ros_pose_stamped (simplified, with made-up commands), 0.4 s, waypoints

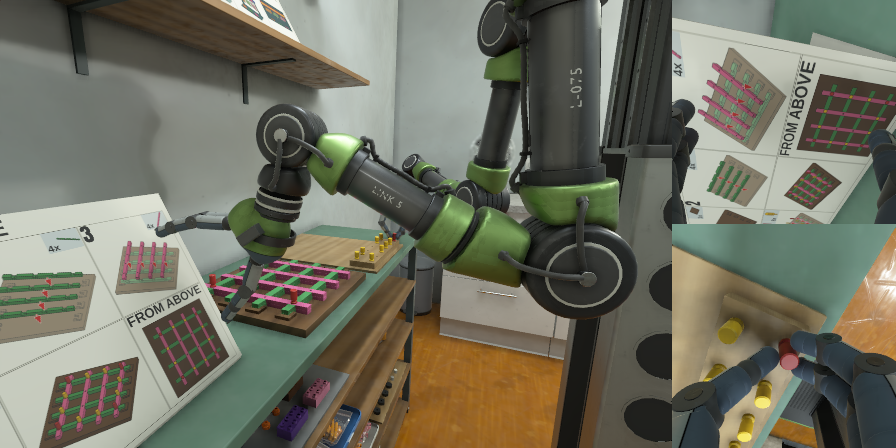R 400 -502 51, 0 0 -100, -87 -49 0, 8, tips 0 -12 146, 12 14 147, -12 12 147. L 471 301 167, 81 17 -56, -55 -12 -83, 126, tips 0 75 145, 12 -74 147, -12 -74 147. Base. Camera 100 659 336, 40 -89 -21, -91 -41 0
right_pose: {position: {x: 0.4002, y: -0.5022, z: 0.0511}, orientation: {x: -0.864, y: 0.503, z: 0.001, w: 0.001}}
right_gripper: {position: 0.0081}
right_thumb: {thumb_x: 0.0000, thumb_y: -0.0124, thumb_z: 0.1458}
right_index: {index_x: 0.0115, index_y: 0.0136, index_z: 0.1467}
right_middle: {middle_x: -0.0115, middle_y: 0.0120, middle_z: 0.1471}
left_pose: {position: {x: 0.4710, y: 0.3011, z: 0.1668}, orientation: {x: -0.686, y: 0.557, z: -0.295, w: 0.363}}
left_gripper: {position: 0.1261}
left_thumb: {thumb_x: 0.0000, thumb_y: 0.0752, thumb_z: 0.1454}
left_index: {index_x: 0.0115, index_y: -0.0741, index_z: 0.1465}
left_middle: {middle_x: -0.0115, middle_y: -0.0741, middle_z: 0.1465}
base: {forward: 0.0000, left: 0.0000, turn_left: 0.000}

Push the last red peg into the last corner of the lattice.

right_pose: {position: {x: 0.3994, y: -0.5004, z: 0.0631}, orientation: {x: -0.864, y: 0.503, z: 0.001, w: 0.001}}
right_gripper: {position: 0.0000}
right_thumb: {thumb_x: 0.0000, thumb_y: -0.0077, thumb_z: 0.1443}
right_index: {index_x: 0.0115, index_y: 0.0097, index_z: 0.1461}
right_middle: {middle_x: -0.0115, middle_y: 0.0069, middle_z: 0.1456}
left_pose: {position: {x: 0.4709, y: 0.3011, z: 0.1668}, orientation: {x: -0.687, y: 0.557, z: -0.295, w: 0.362}}
base: {forward: 0.0002, left: 0.0002, turn_left: 0.000}
